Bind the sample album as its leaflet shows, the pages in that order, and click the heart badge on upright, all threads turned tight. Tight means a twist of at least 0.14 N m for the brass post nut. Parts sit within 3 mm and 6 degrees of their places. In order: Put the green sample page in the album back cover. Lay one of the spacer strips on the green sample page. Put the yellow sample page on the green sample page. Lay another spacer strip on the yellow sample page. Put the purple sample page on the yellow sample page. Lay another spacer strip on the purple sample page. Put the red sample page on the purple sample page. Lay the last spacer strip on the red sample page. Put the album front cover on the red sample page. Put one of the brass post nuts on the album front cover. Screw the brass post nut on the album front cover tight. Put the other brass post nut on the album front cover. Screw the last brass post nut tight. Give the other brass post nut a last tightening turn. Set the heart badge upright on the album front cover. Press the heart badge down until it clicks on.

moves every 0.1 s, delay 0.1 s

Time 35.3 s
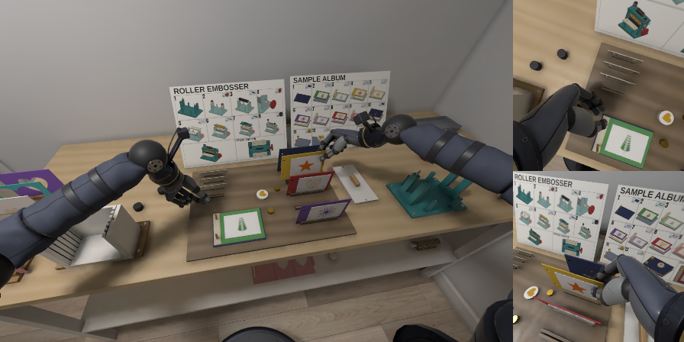C546 R550610376448585491484500599000t516539624i524553625m507553625r490540560l479540555e624566289 L461625344561578487561444444013t515467625i524439625m506439625r490460566l478461559e389585281 E490546

R469494495 L504498523513521518500e513486519
R482497497r500501497l500501498 L505498522513521518500e512486517
R493499498500500501500 L504497521514521518500e511488514
L504498521514521518500e510490512
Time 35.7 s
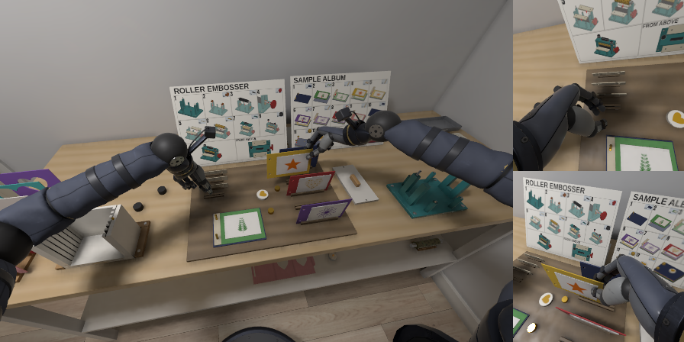C546 R541609374448585491484500599000t515539624i524553625m505553625r491541557l479541552e622567292 L462625354534594489550472418013t515467625i524439625m506439625r490460566l478461559e395579288 E490546

Rr499501499l500501499 L504501521513521517500
L504506521513520517500
L504511519512519516500
Rt501514494r500502499 L503514516510517514500
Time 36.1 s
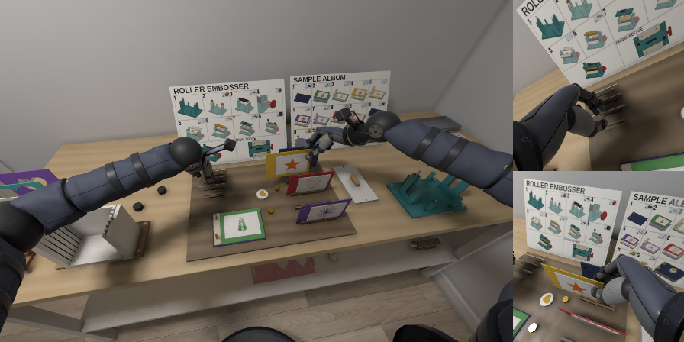C546 R541609374448585491484500599000t515539624i524553625m505553625r490542556l478542551e622567292 L462627364507600501526499403013t515467625i524439625m506439625r490460566l478461559e399577292 E490546

L502510509507510508500
L500505503504504503500
L500501500
L500500500500500500500
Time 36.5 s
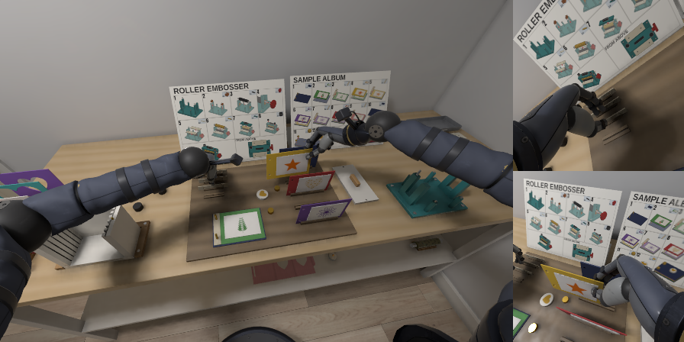C546 R541608374448585491484500599000t515539624i524553625m505553625r490543556l478542551e622567292 L463630366499600507516507402013t515467625i524439625m506439625r490460566l478461559e400578292 E490546

hold
hold
R495499499 L500505500
R490498498e497496505 L500512500
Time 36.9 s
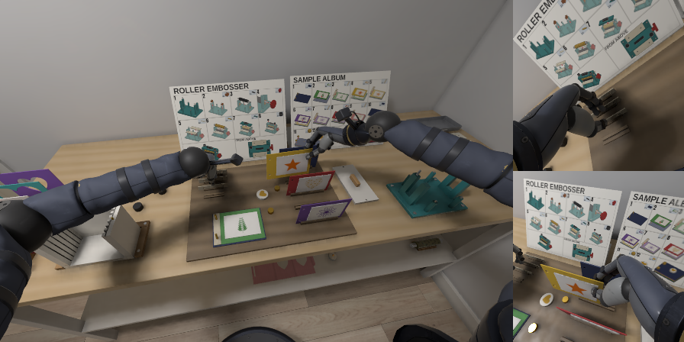C546 R541608374448585491484500599000t515539623i524553625m505552625r490543556l478542551e622567292 L463630367499600507516507402013t515467625i524439625m506439625r490460566l478461559e400578292 E490546

R485497498e496498506 L500517499
R482496497e494500508 L499517500t500495500i500504500m500505500
R480497496t500514495 L500512500t500494500i500505500
R480496497 L500505500t500494500i500505500m500506500
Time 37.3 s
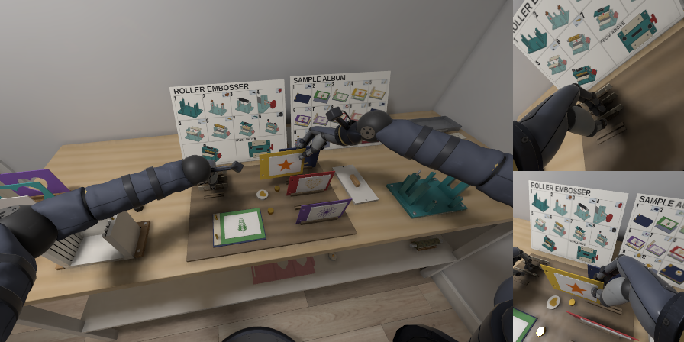C546 R534607373448585491484500599000t515539623i523553625m505553625r490543556l478542551e620567295 L463637366499600506516506402006t515464625i524442625m506443626r490460566l478461559e401581291 E490546

R480496496 Lt500494500i500505500m500506500
R480496496 Lt500495500i500505500m500505500
R480496497 L500497500t500498499i499503500m500501499
R480496496 L500494499t500492497i499502499m500503498r500500499
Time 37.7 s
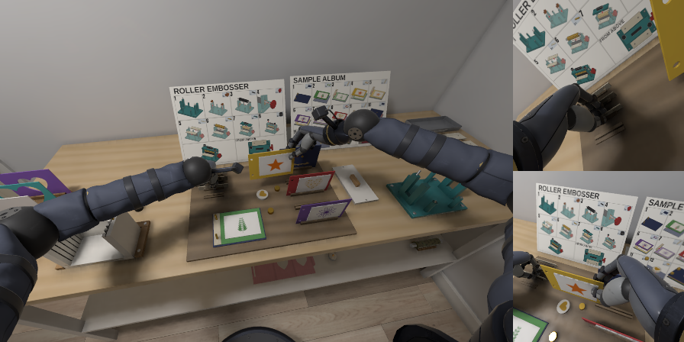C546 R525606371448585491484500599000t515539624i523553625m505553625r490543556l478542551e616568299 L463637367499600507516507402000t515461625i524446626m506446626r490460566l478461559e401581292 E490546

R480495492497500499500 L498488497499498499500t501486494i498504497m499506496r500500497l501500497
R480494486492501497500 L496483492497496496500t502483493i498506497m499508496e493490499
R478492476484503495500 L492483481493490491500i498507497r500500497
R477492469476504493500 L487486471489483487500t501485495r500500497l501499497
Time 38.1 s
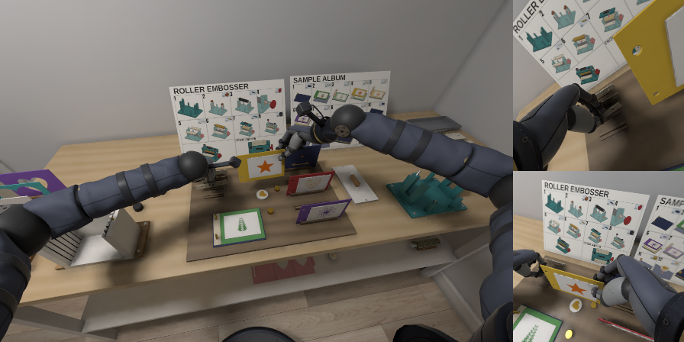C546 R516604365450585481486513598000t515539624i523553625m505553625r490543556l478542551e611567304 L461631362505600502524501403000t516458624i523445625m506447625r490460563l479461557e398579290 E490546

R480499472472504492500 L485489465487480484500t501486495i499508497
R485508479471504491500e472493523 L484490463486479483500r500500497
R489515484470504491500e470496522 L484491463486478482500r500499497l500500498
R490517486470504492500 L485491462486478482500
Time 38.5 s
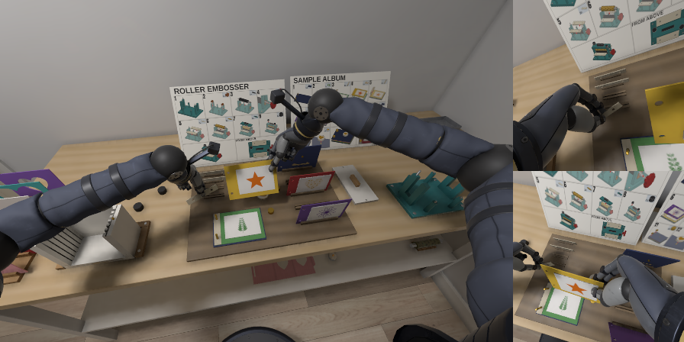C546 R510606354458576450496554584000t515539624i523553625m505552625r490543556l478542551e600564314 L456626347531594489549474417000t515458624i524446625m506447625r490460560l479460554e388580282 E490546

R490519487471504492500 L485491462486479483500e476500473
R491519487471504491500 L485491463486480483500r500499498l500499498e476498471
R491519486471504491500 L487493468488483486500
R491520486472504492500 L490495476491487489500
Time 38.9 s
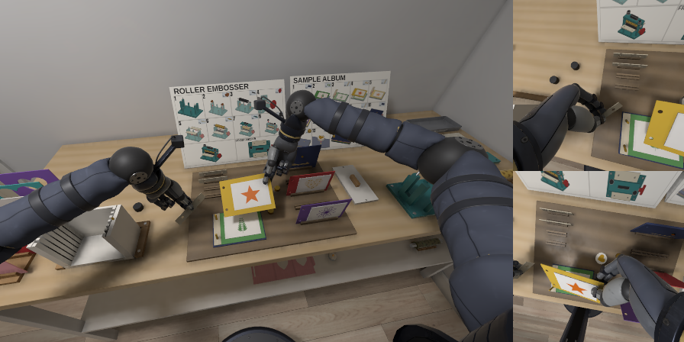C546 R506613347462553424509584553000t515539624i523553625m505552625r490543556l478542551e586568321 L451622332556582486561448440000t515458624i524446625m506447625r490459557l479459552e379580270 E490546

R490519486474504492500 L495497487494493494500r499499499l500499499
R489519486476503493500
R488518487480502494500
R488516489485502496500
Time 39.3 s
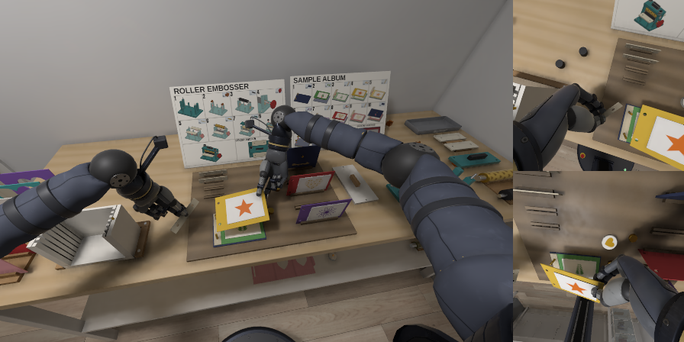C546 R501620340462527411521596520000t515539624i523553625m505552625r490543556l478542551e573574323 L449621328561578485561442447000t515458624i524446625m506447625r490458556l478458551e377580267 E490546

R492509493492501498500
hold
hold
hold
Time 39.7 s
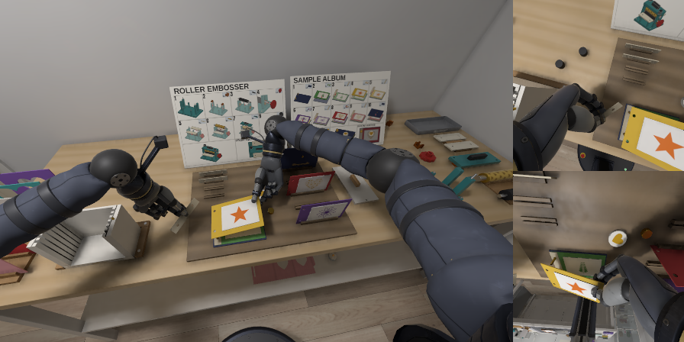C546 R499622339462521410523597513000t515539624i523553625m505552625r490543556l478542551e570577324 L450621328561578485561442447000t515458624i524446625m506447625r490458556l478458551e377580267 E490546

hold
hold
R499503501499500500500
R500507502498499499500
R500510502498498499500
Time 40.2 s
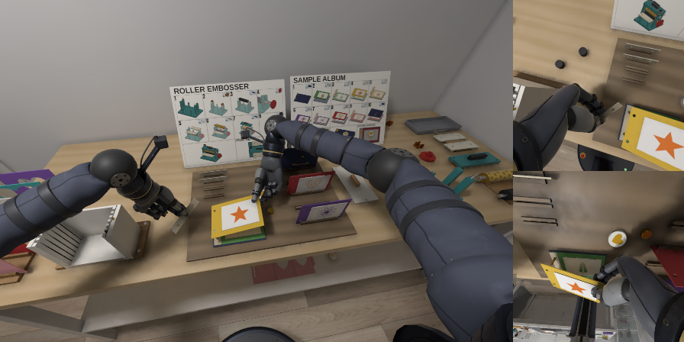C546 R499623339462520410523597512000t515539624i523553625m505552625r490543556l478542551e568577324 L450621328561578485561442447000t515458624i524446625m506447625r490458556l478458551e377580267 E490546

R499509501
R500509500499499500500
R500509500
R500508500
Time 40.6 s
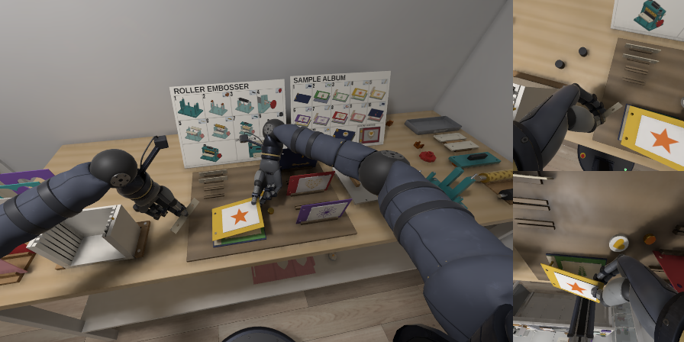C546 R499627340464519408523597511000t515539624i523553625m505553625r490543556l478542551e566579324 L450621328561578485561442447000t515458624i524446625m506447625r490458556l478458551e377580267 E490546

R500505500
hold
hold
hold
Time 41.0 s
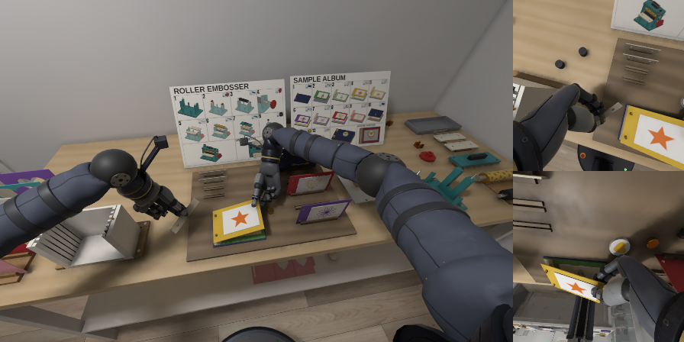C546 R499629340464519408523597511000t515539624i523553625m505552625r490543556l478542551e565580323 L450621328561578485561442447000t515458624i524446625m506447625r490458556l478458551e377580267 E490546

R500501500501500498500
R499503499501501497500t500510497i499494498m500495498
R499503499t500503499i500498499m500498499
R500502499500499498500t500499500i500501500m500501500
R503500500502496499500t500498500i500503500m500502500
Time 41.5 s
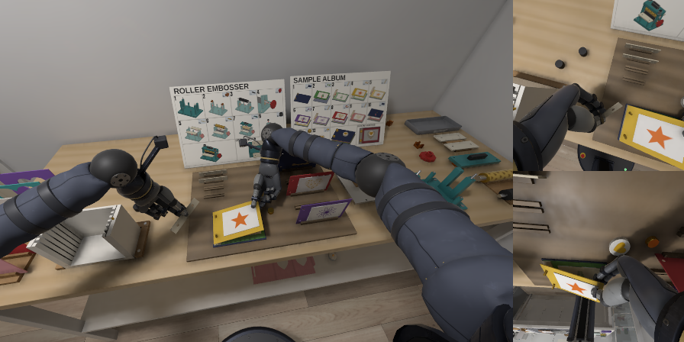C546 R499630339464521409526596511001t515538624i524553625m505553626r490543556l478542551e565580323 L450621328561578485561442447000t515458624i524446625m506447625r490458556l478458551e377580267 E490546

R506499500503492501500t500497500i500504500m500503500
R511499499504487502500t500496500i500504500m500504500e501492502
R514499498505483502500t500496500i500506500m500507500r500498504l501498502
R515498498505482502500l500499503
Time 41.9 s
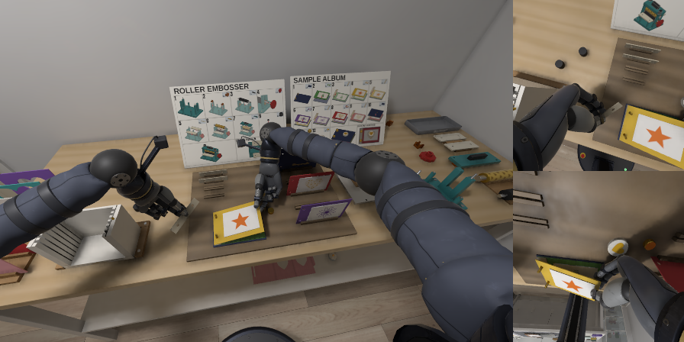C546 R503630339478525406523595520009t515534624i524558625m505557626r490543556l478542551e565577324 L450621328561578485561442447000t515458624i524446625m506447625r490458556l478458551e377580267 E490546

R513496499505483502500r500498507l500498506 L501500499500499499500
R509489501507488501500m501501499r500500504l500500504 L503502499498496497500
R505480504509494501500t500498500i500502500m501502499r500500504l500500502 L507504499496493495500
R501470507513501501500r500500502l500500502 L511507498494489492500
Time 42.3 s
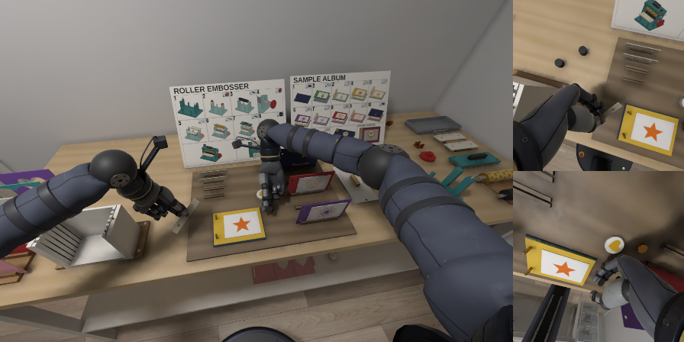C546 R508627339497534406515593533015t515532624i524562625m506562625r490541563l478540557e568573325 L451622328564576486562439450000t515458624i524446625m506447625r490458556l478458551e377581267 E490546

R499465508516506502500i500501500r500500502 L514509497493485489500
R501468509520507506500r500500502 L514509497492484488500
R505476508523507511500l501500501e542484490 L515509496491484488500
R508481508525507514500r500499501e547487485 L515509497491485488500
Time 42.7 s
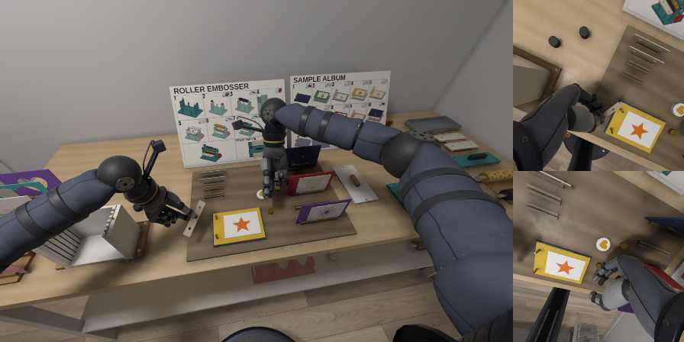C546 R508615343488557418513582555018t515530624i524563625m506564625r490541565l478540558e581564323 L457625327577564493559425471000t515458624i524446625m506447625r490458556l478458551e379586266 E490546

R509484508525506514500 L516509497492485488500
R508486507524506513500l500499501 L516509497492484489500
R506488505521505512500 L515509496492484489500t500486495m500508496r500499499
R504492503514503509500 L513508497492486489500
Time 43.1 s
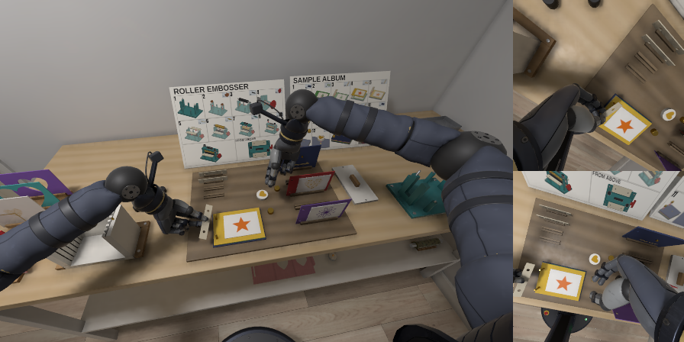C546 R511609347468577445505559581018t515530624i524563625m506564625r490540566l479539559e599563315 L464629326587549506550413494000t515458624i524446625m506447625r490458556l478458551e380592264 E490546

R502496502506502504500 L511507497494489491500
R501499501502501501500 L506504499496493495500
L502501500
hold
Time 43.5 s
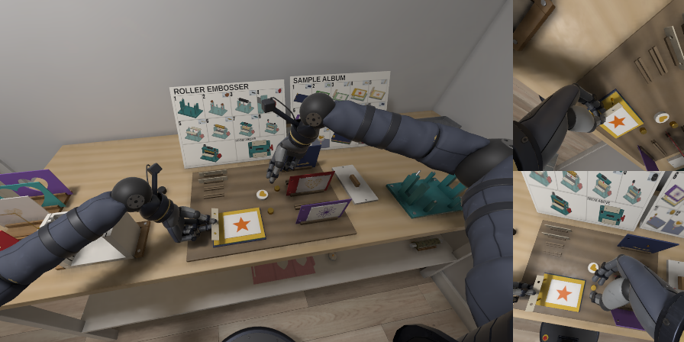C546 R511607348462580454503551586018t515530624i524563625m506564625r490540566l478539560e602563313 L468630326590541515540409507000t515458624i524446625m507447625r490457556l478458551e381594262 E490546

hold
hold
R512499496503499502500 L499503500502500500500
R526497492507498503500 L499506501503500500500
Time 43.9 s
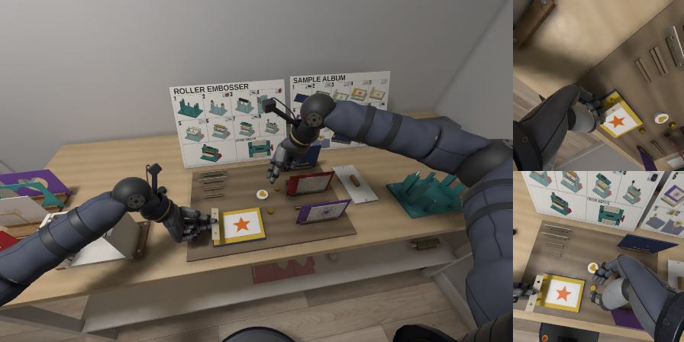C546 R513607348462581455503550587018t515530624i524563625m506564625r490540566l478539560e604563311 L468631326590541515540409506000t515458624i524446625m507447625r490457556l478458551e381594261 E490546

R541494488511497505500 L500506501503500500500
R550493485513496506500 L501505501502500500500
R554494484514496506500 L500507500501500500500
R554494484514496506500 L500508500
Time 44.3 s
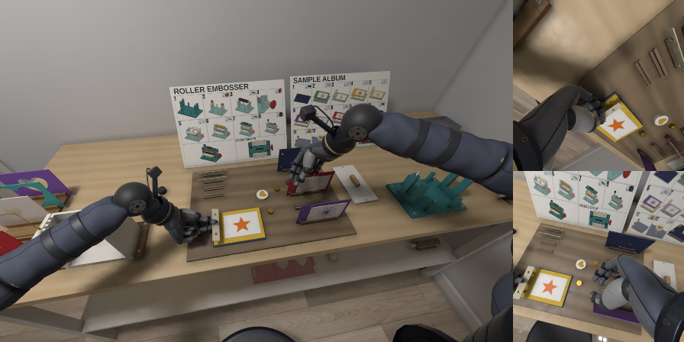C546 R533605343457585468495533594018t515530624i524563625m506564625r490540566l478539560e623562291 L468634327590540516540408503000t515458624i524446625m507447625r490457556l478458551e381596260 E490546

R554493484514496506500 L499506500
R553494484514496506500 L500503499
R550498486514496506500 L500501499
R545504489512496506500e511484444
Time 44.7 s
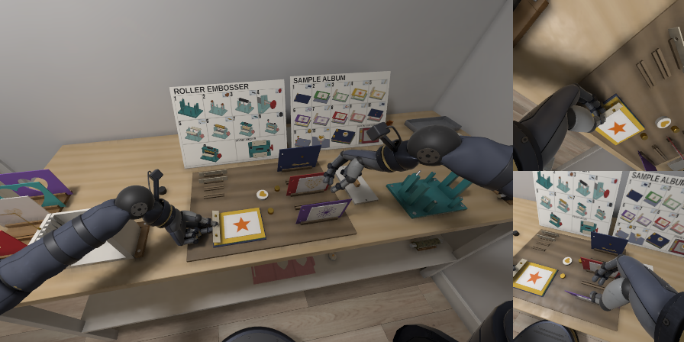C546 R555603337451586484487511599018t515530624i524563625m506564625r490540566l478539560e636554261 L468635327590540516540408503000t515458624i524446625m507447625r490457556l478458551e381596260 E490546

R534514495509497504500
R524521501506498502500
R514521502503499501500
R509514502
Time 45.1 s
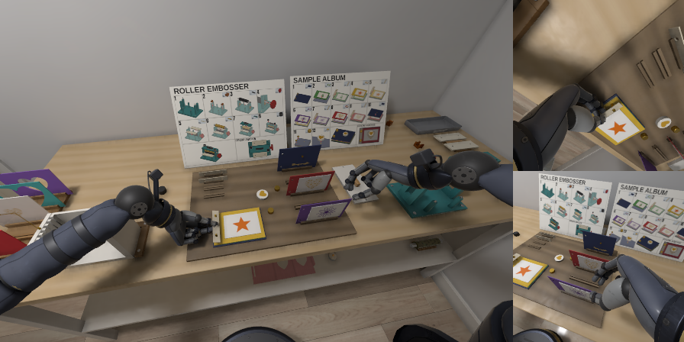C546 R566610336448585491484501599018t515530624i524563625m506564625r490540566l478539560e637551251 L468635326590540516540408503000t515459624i524446625m507447625r490457556l478458551e381596260 E490546

R504507500501500500500
hold
Lt501485494
hold
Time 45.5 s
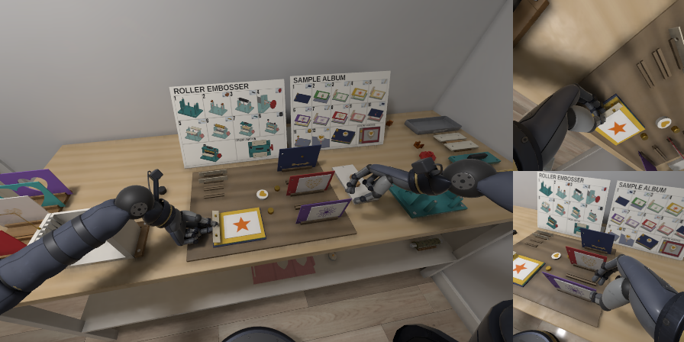C546 R567612336448585492484500599018t515530624i524563625m506564625r490540566l478539560e637551250 L468635326590540516540408503000t515458624i524446625m507447625r490457556l478458551e381596260 E490546

Lt501486495i498506498
R499503500 Lt501493498i499503499m499504498
R497508500 Lt500501500i501500500m500499500
R495514499 L500499500t500502500i500499500m500498500
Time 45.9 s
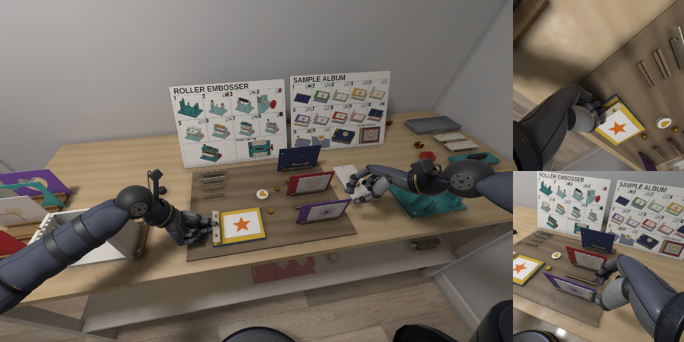C546 R567613336448585491484500599018t515530624i524563625m506564625r490540566l478539560e637551251 L468635326590540516540408503000t515459625i524445625m507446625r490457556l478458551e381596260 E490546

R494520499500500501500 Lt500503500i500497500m500497500
R494520499t500504500i500495500m500496500 L497498500t500503500i500496500m500496500e496495499
R496515499 L492498499t500506500i500494500m500493500r500501502l500501502
R498508499i500495500m500496500 L488493498i500497500m500493500r500501503l500501503
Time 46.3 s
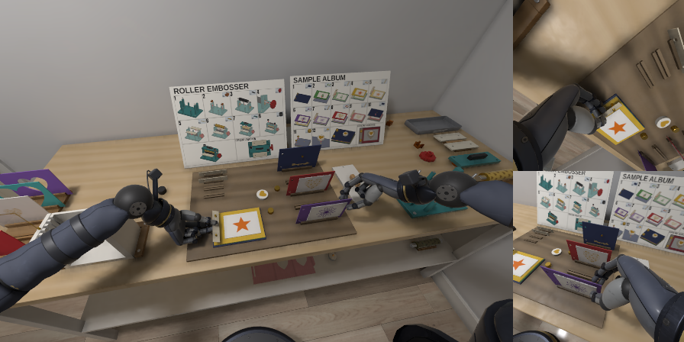C546 R564621336447585491483500599012t515533624i524559625m506561625r490540566l478539560e637552254 L466634326590540516540408503007t515464625i524441625m507443625r490458556l478459551e379595259 E490546

Rt500503500i500495500m500496500 L485486497m500494500r500502507l501502506
R499500500t500503500i500495500m500496500 L486481501502503502500m500498500r500500505l500500504
Rt500503500i500495500m500496500 L490479507504507505500m500501500r500500503l500500502
Rt500503500i500495499m500496500 L495483517507512510500r500500502l500500502
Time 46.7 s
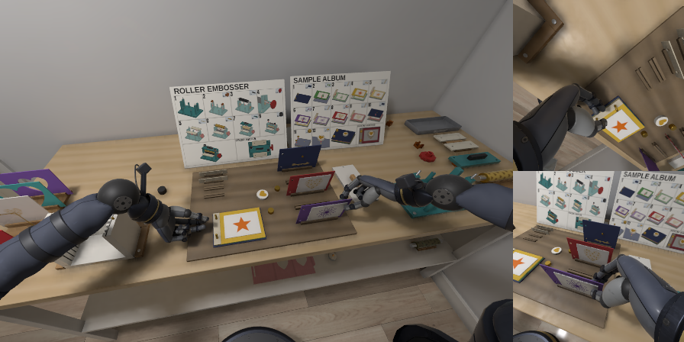C546 R564622336447585492484500599004t515536624i524554626m506556625r490540566l478539560e637553255 L461628327589543513543410499013t515467625i524440625m507438625r490459562l478460556e377590259 E490546

Rt500503500i500500499m500496500 L500491525510517515500r500500502
R500495500t500499500m500495500 L502496529512521517500r500500502
R500488499t501505499i499496499m500498499r500500499l500500499 L502497530512522518500m500501500r500500502l501500501
R496479499t501511496i498492498m499496497r500500497l501500497 L502496529512521518500l501500501
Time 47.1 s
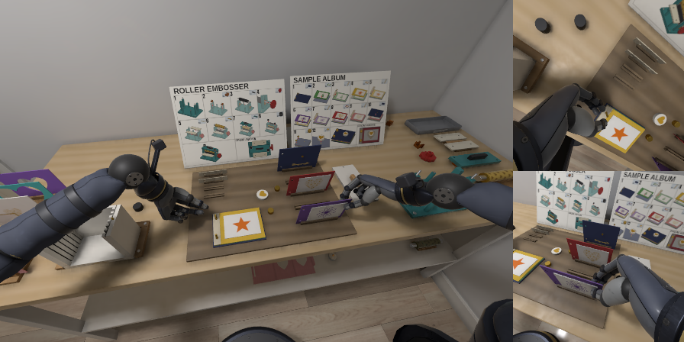C546 R564620336447585491484500599002t515537624i524554625m507554626r490540566l478539560e637552254 L460625338579562497558424470013t515467625i524440625m507439625r490459564l478460558e383587272 E490546

R491473498t502516494i498491497m499494495 L503496528513521518500
R481474497m499494496r500500497l501501497 L503497528513521519500r500501501l500501501
R466483494i498491497r500500497l501501497 L503497529513521519500
R464491494r500500497 L503498529513521518500e516486521
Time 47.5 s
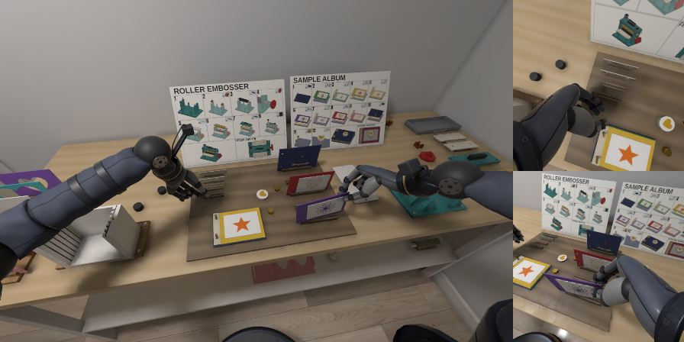C546 R556610335448585492484500599000t515539624i524552625m506554624r490540562l479540556e636552255 L461625350556582489561450439012t515467625i524440625m507439625r490460566l478461559e391582284 E490546

R473495496r500500497l500500498 L503498528513521518500e515485519
R485497498 L503497527513522518500
Rr500501497l500500498 L504497526513522518500
L504501526513521518500
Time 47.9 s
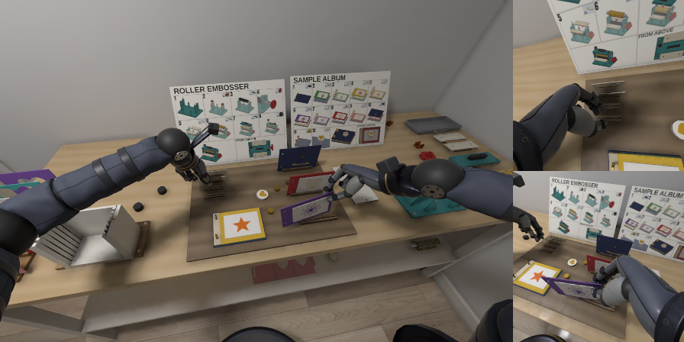C546 R548609333448585491484500599000t515538624i524551626m506554624r490540559l479540553e636554260 L461624362529595491546478414012t515467625i524440625m507439625r490460566l478461559e397576291 E490546

L503505526512520518500
Rm500494498r499501499l500501499 L503510524512520517500
L503514522511519515500
L502513515508513510500
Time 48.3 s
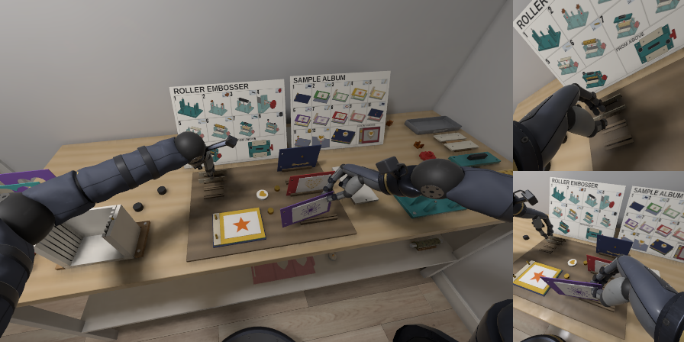C546 R548609333447585491484500599000t515539624i524551625m506554625r490541557l479541552e636554259 L461628373503600503521502402012t515467625i524440625m507440625r490460566l478461559e403575295 E490546

Rt502514495r500501499l500501499 L501507506504505504500
hold
L500500499501500500500
hold
